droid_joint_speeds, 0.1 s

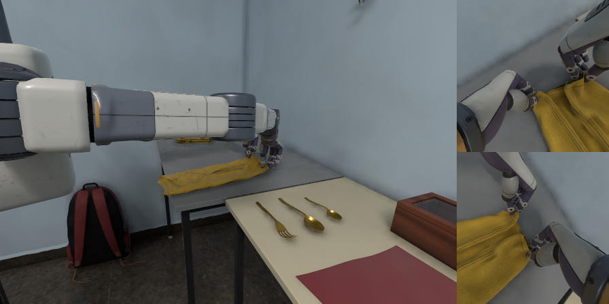R joints 84 7 -98 41 93 -45 12, 751 -17 815, -10 9 -99, 91 41 -5, 0, tips 15 37 125, 22 52 126, 2 52 126, -13 46 122, -28 49 110. L joints 66 5 -30 38 39 -63 3, 781 97 815, -7 -18 -98, -97 24 3, 0, tips 14 -44 124, 19 -56 127, 5 -49 126, -13 -47 122, -28 -49 109. Torso joints 602. Camera 119 -618 1142, 57 76 -31, 80 -60 0

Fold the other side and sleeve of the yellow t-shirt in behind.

[0.05, 0.03, 0.01, 0.06, -0.02, -0.04, 0.04, 1.00, 0.000, 0.000, 0.000, 0.000, 0.000, 0.000, 0.000, 0.000, 0.000, 0.000, 0.000, 0.000, 0.000, 0.000, 0.000, 0.02, 0.01, 0.00, 0.07, -0.01, -0.07, 0.04, 1.00, 0.000, 0.000, 0.000, 0.000, 0.000, 0.000, 0.000, 0.000, 0.000, 0.000, 0.000, 0.000, 0.000, 0.000, 0.000, 0.000]
